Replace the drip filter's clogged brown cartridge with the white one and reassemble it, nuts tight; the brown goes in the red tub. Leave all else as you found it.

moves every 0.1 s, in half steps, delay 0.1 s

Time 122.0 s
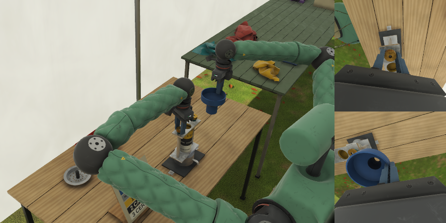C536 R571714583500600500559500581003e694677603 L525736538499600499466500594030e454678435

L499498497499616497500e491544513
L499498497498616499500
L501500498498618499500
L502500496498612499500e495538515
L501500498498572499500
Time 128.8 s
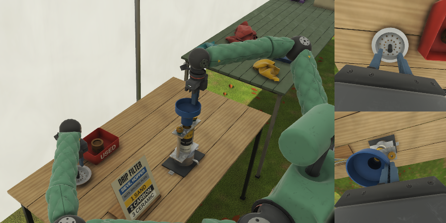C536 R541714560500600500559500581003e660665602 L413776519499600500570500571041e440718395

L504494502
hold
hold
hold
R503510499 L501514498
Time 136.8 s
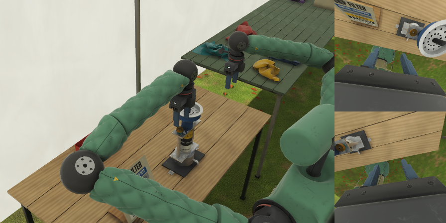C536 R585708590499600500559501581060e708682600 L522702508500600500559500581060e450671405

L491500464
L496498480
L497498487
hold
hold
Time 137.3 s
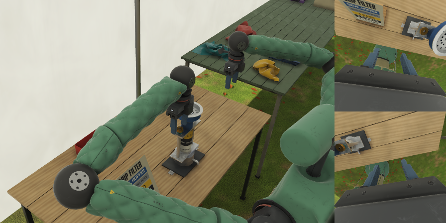C536 R585708590500600500559501581060e708682600 L520703501500600500559500581060e450672400

L500498496
hold
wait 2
R500496496
R498496495 L498498495
hold
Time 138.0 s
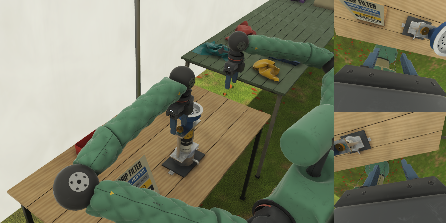C536 R585708590500600500559501581060e707682600 L520703501500600500559500581060e450672400

hold
hold
L501498498
hold
hold
hold
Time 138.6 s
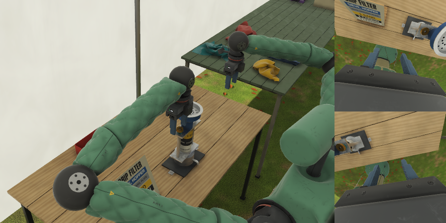C536 R585708590500600500559501581060e707682601 L520703501500600500559500581060e450672400

hold
hold
hold
hold
hold
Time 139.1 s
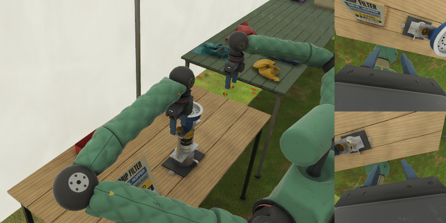C536 R585708590500600500559501581060e707682601 L520703501500600500559500581060e450672400

hold
hold
hold
hold
hold
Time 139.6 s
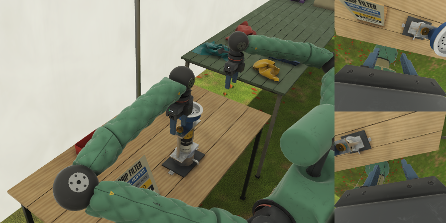C536 R585708590500600500559501581060e707682601 L520703501500600500559500581060e450672400

done
